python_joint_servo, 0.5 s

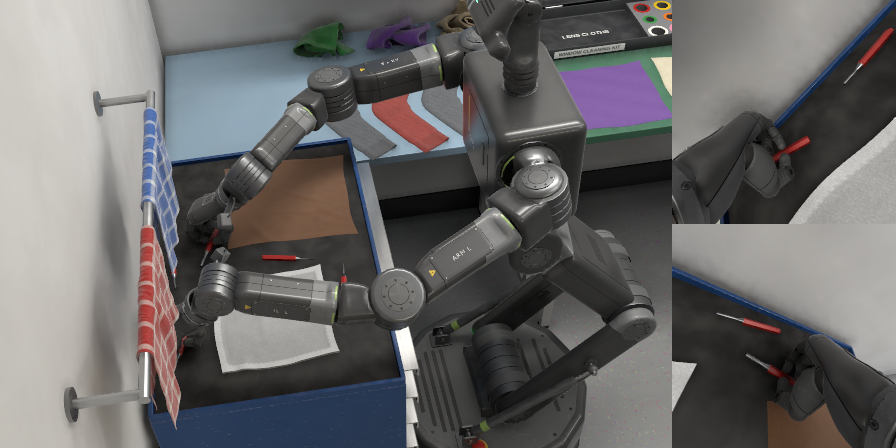R joints 87 -2 -83 53 46 -83 78, 646 18 960, 0 0 -100, 93 -37 0, 1, tips 17 35 106, 19 56 107, 6 45 65, -10 43 57, -22 41 52. L joints 79 28 -58 45 64 -63 -1, 712 278 961, 0 0 -100, -97 23 0, 0, tips 18 -35 106, 19 -56 108, 6 -44 64, -10 -42 57, -22 -41 52. Torso joints 295. Base. Camera 474 1300 2286, -5 -70 -72, -99 13 -6
right.servo_j([1.521, -0.032, -1.453, 0.922, 0.799, -1.455, 1.355])
right.gripper.move(0.001)
right.move_thumb(0.017, 0.035, 0.106)
right.move_index(0.019, 0.056, 0.107)
right.move_middle(0.006, 0.045, 0.065)
right.move_ring(-0.010, 0.043, 0.057)
right.move_little(-0.022, 0.041, 0.052)
left.servo_j([1.382, 0.485, -1.008, 0.793, 1.121, -1.091, -0.026])
left.gripper.move(0.000)
left.move_thumb(0.018, -0.035, 0.106)
left.move_index(0.019, -0.056, 0.108)
left.move_middle(0.006, -0.044, 0.064)
left.move_ring(-0.010, -0.042, 0.057)
left.move_little(-0.022, -0.041, 0.052)
torso.move(0.295)
base.move(0.000, 0.000, 0.000)

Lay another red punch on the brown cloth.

right.servo_j([1.548, -0.031, -1.433, 0.927, 0.812, -1.485, 1.338])
right.gripper.move(0.000)
right.move_thumb(0.018, 0.039, 0.104)
right.move_index(0.020, 0.052, 0.106)
right.move_little(-0.021, 0.041, 0.052)
left.servo_j([1.410, 0.486, -1.001, 0.797, 1.121, -1.123, -0.024])
left.move_thumb(0.018, -0.037, 0.105)
left.move_index(0.019, -0.054, 0.106)
left.move_middle(0.006, -0.044, 0.065)
left.move_ring(-0.011, -0.043, 0.057)
left.move_little(-0.021, -0.041, 0.052)
